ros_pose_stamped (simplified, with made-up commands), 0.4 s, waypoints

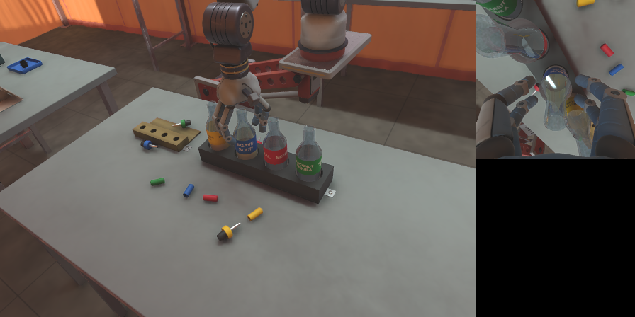R 395 -585 117, 1 -1 -100, -41 -91 0, 63, tips 19 -39 147, 18 39 147, -18 40 147, -18 -39 147. Base. Camera 826 -1050 582, -53 53 -66, 77 62 -13
pose: {position: {x: 0.3946, y: -0.5853, z: 0.1174}, orientation: {x: 0.977, y: -0.212, z: 0.004, w: 0.003}}
gripper: {position: 0.0625}
thumb: {thumb_x: 0.0187, thumb_y: -0.0392, thumb_z: 0.1467}
index: {index_x: 0.0184, index_y: 0.0393, index_z: 0.1468}
middle: {middle_x: -0.0184, middle_y: 0.0398, middle_z: 0.1470}
ring: {ring_x: -0.0184, ring_y: -0.0394, ring_z: 0.1467}
base: {forward: 0.0000, left: 0.0000, turn_left: 0.000}

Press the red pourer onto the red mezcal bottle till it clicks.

pose: {position: {x: 0.3908, y: -0.5765, z: 0.1925}, orientation: {x: 0.973, y: -0.229, z: 0.004, w: 0.003}}
gripper: {position: 0.0600}
thumb: {thumb_x: 0.0187, thumb_y: -0.0372, thumb_z: 0.1467}
index: {index_x: 0.0184, index_y: 0.0373, index_z: 0.1468}
middle: {middle_x: -0.0184, middle_y: 0.0378, middle_z: 0.1470}
ring: {ring_x: -0.0184, ring_y: -0.0373, ring_z: 0.1467}
